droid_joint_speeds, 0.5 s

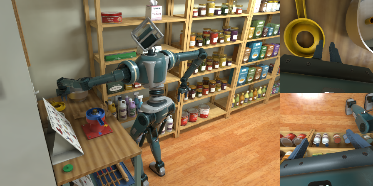R joints 73 129 -147 124 43 -29 17, -4 -449 756, -1 0 -100, 0 100 0, 110. L joints 65 50 -68 43 88 -64 148, 600 491 858, 30 -12 -95, -36 -93 0, 19. Torso joints 419. Base. Camera -1057 1156 1751, 64 -62 -45, -69 -72 0

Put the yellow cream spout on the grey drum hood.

[0.00, 0.00, 0.00, 0.00, 0.00, 0.00, 0.00, 0.00, -0.06, -0.11, 0.02, -0.19, 0.00, 0.10, -0.07, 0.82, 0.000, 0.001, 0.000, 0.000]
